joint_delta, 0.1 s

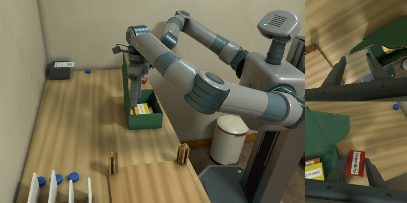R joints 115 44 -103 123 -105 86 -85, 621 -233 126, 51 -15 -85, -27 -96 1, 51. L joints 111 24 -90 83 108 -101 48, 643 112 192, 0 0 -100, -22 -98 0, 60. Torso joints 521. Base. Camera 662 1001 711, -8 -86 -51, -100 6 7

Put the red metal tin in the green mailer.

R489430521500505467474496 L500500500501500500501500
